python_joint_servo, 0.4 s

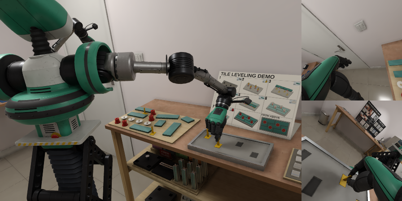R joints 44 84 -83 54 -71 102 -6, 145 -639 909, -12 11 -99, -85 51 16, 0, tips 15 39 124, 17 55 126, 7 45 63, -10 43 56, -22 42 51. L joints 86 19 -50 87 48 -106 47, 548 60 1295, 0 0 -100, -100 0 0, 96, tips 15 12 123, 21 -106 124, 4 -106 125, -13 -107 122, -28 -104 102. Torso joints 374. Base. Camera -705 -555 1412, 92 21 -33, 18 -97 -13
right.servo_j([0.773, 1.468, -1.440, 0.938, -1.245, 1.788, -0.108])
right.gripper.move(0.000)
right.move_thumb(0.015, 0.039, 0.124)
right.move_index(0.017, 0.055, 0.126)
right.move_middle(0.007, 0.045, 0.063)
right.move_ring(-0.010, 0.043, 0.056)
right.move_little(-0.022, 0.042, 0.051)
left.servo_j([1.501, 0.335, -0.868, 1.522, 0.830, -1.853, 0.823])
left.gripper.move(0.096)
left.move_thumb(0.015, 0.012, 0.123)
left.move_index(0.021, -0.106, 0.124)
left.move_middle(0.004, -0.106, 0.125)
left.move_ring(-0.013, -0.107, 0.122)
left.move_little(-0.028, -0.104, 0.102)
torso.move(0.374)
base.move(0.000, 0.000, 0.000)

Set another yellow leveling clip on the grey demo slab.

right.gripper.move(0.003)
right.move_thumb(0.016, 0.034, 0.125)
right.move_index(0.016, 0.061, 0.126)
right.move_middle(0.007, 0.046, 0.067)
right.move_ring(-0.010, 0.043, 0.059)
right.move_little(-0.022, 0.041, 0.055)
